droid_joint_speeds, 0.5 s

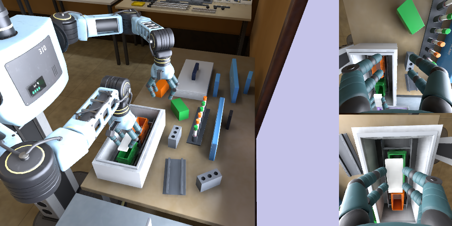R joints 82 25 -90 111 81 -89 -91, 379 -23 132, 1 0 -100, -100 5 -1, 28, tips 19 -24 130, 19 21 130, -19 21 130, -19 -23 131. L joints 79 50 -75 107 -94 98 53, 461 198 189, 0 0 -100, 100 -3 0, 51, tips 19 34 131, 19 -34 131, -19 -34 131, -19 34 131. Torso joints 709. Base. Camera 641 -516 735, -16 73 -66, 98 21 0

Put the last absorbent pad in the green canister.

[-0.02, 0.00, -0.02, 0.00, -0.02, 0.02, 0.00, 0.88, 0.000, 0.000, 0.000, 0.000, 0.000, 0.000, 0.000, 0.000, 0.000, 0.000, 0.000, 0.000, 0.00, 0.00, 0.00, 0.00, 0.00, 0.00, 0.00, 0.54, 0.000, 0.000, 0.000, 0.000, 0.000, 0.000, 0.000, 0.000, 0.000, 0.000, 0.000, 0.000, 0.000, 0.000, 0.000, 0.000]
